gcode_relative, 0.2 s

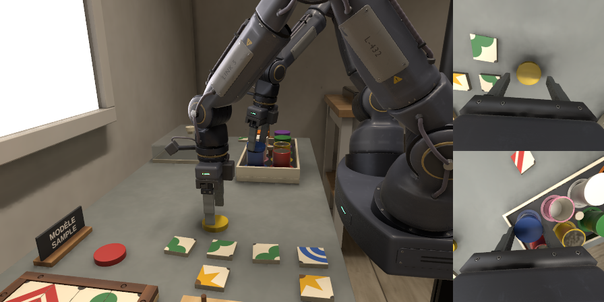R 398 -178 110, 17 -8 -98, -41 -91 0, 59. L 466 130 41, 0 0 -100, -2 -100 0, 77. Base. Camera 321 740 366, 18 -94 -29, -98 -18 -3

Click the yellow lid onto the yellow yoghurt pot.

T1 G91 G1 X0.0 Y0.0 Z0.0 A0.0 B0.0 C0.0 S55.2
T2 G91 G1 X0.2 Y-1.1 Z0.1
